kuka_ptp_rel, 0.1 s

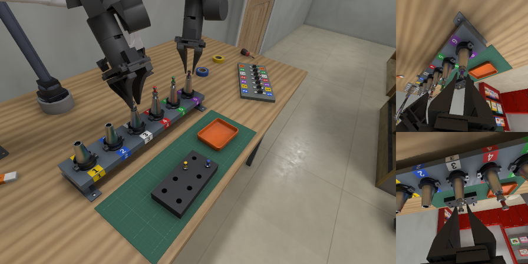R joints 57 26 68 69 120 57, 339 36 145, 55 -5 -83, 9 100 0, 21. L joints -1 -1 98 71 67 -63, 357 275 148, 19 -38 -90, 90 44 1, 21. Camera 686 -269 472, -32 65 -69, 85 52 9

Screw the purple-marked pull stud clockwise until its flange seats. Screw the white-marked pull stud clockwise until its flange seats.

R: PTP_REL {A1 -1.17, A2 -3.38, A3 4.92, A4 -6.07, A5 -5.13, A6 -11.56}
R: GRIP(24.5)
L: PTP_REL {A1 1.15, A2 -2.23, A3 2.39, A4 -4.00, A5 3.79, A6 12.27}
